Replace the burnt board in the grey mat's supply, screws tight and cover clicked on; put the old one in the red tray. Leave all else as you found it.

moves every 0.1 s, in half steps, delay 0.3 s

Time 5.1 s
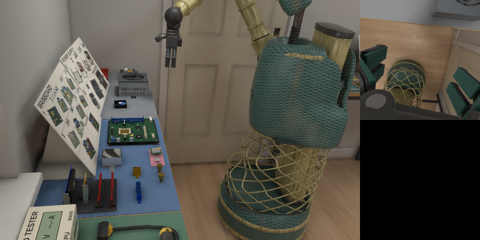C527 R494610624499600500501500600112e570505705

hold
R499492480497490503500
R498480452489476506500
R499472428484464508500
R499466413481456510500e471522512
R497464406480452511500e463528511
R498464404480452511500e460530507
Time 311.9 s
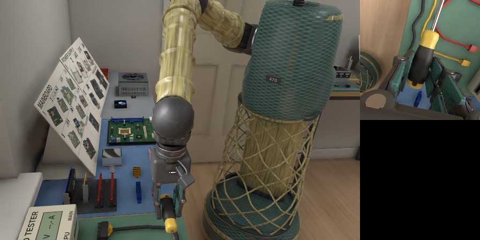C527 R501624385500600500402500479032e507522497

R509560495
R507560499
R504562500
R500560500
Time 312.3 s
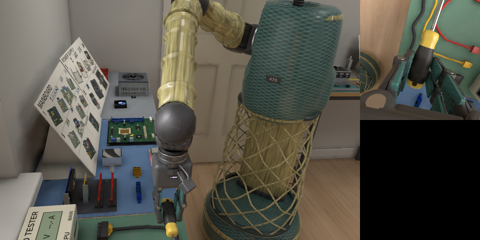C527 R502629385500600500402500479032e508525495

R500554500
R500540500e493528495
R501522503
hold
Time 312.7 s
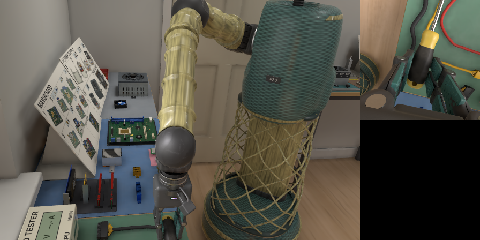C527 R502643384500600500402500479032e509533492

R500498500
hold
hold
R500502500
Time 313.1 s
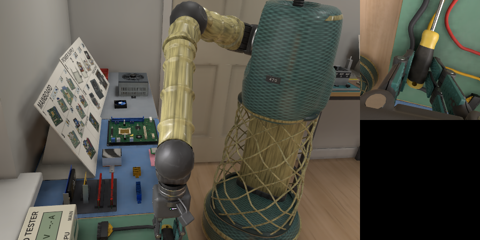C527 R502649384500600500402500479032e508537492

R500504500
R501506498
R502506501
R502506501
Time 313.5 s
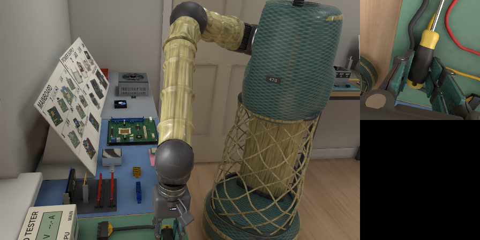C527 R502649384500600500402500479032e508537492

R500504500
R500506500
R500506500
R502506501
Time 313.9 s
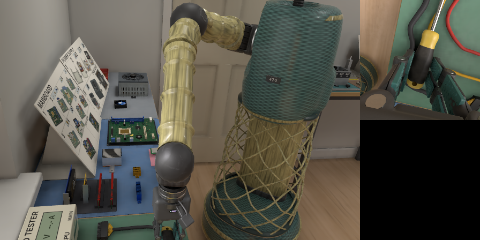C527 R502650384500600500402500479032e508538491

R502506501
R500498500
hold
hold
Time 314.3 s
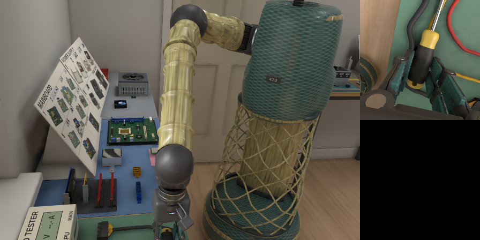C527 R502652384499600500402499479032e508539491

hold
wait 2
R502500501500500500513
hold
hold
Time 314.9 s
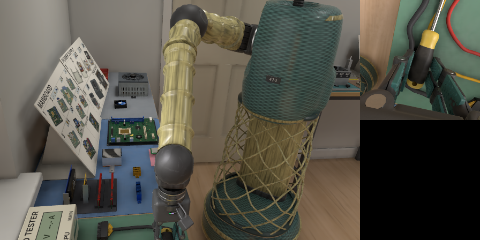C527 R502652384500600500402500479032e508539491

hold
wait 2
R500470500
R500436500
R500410500
